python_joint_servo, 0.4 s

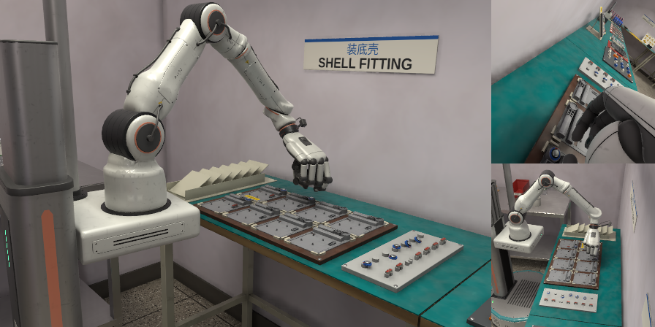R joints -11 34 99 -64 71 103, 644 -23 46, 0 0 -100, 10 -99 0, 11, tips 25 43 154, 25 89 156, 8 62 104, -14 57 93, -30 56 84. Torso joints 484. Base. Camera -341 -998 456, 58 78 -23, 81 -59 2
arm.servo_j([-0.194, 0.586, 1.726, -1.109, 1.231, 1.797])
arm.gripper.move(0.011)
arm.move_thumb(0.025, 0.043, 0.154)
arm.move_index(0.025, 0.089, 0.156)
arm.move_middle(0.008, 0.062, 0.104)
arm.move_ring(-0.014, 0.057, 0.093)
arm.move_little(-0.030, 0.056, 0.084)
torso.move(0.484)
base.move(0.000, 0.000, 0.000)

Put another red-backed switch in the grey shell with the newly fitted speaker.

arm.servo_j([-0.019, 0.572, 1.749, -1.133, 1.126, 1.743])
arm.gripper.move(0.008)
arm.move_thumb(0.025, 0.045, 0.154)
arm.move_index(0.025, 0.087, 0.155)
arm.move_middle(0.009, 0.062, 0.105)
arm.move_ring(-0.014, 0.057, 0.094)
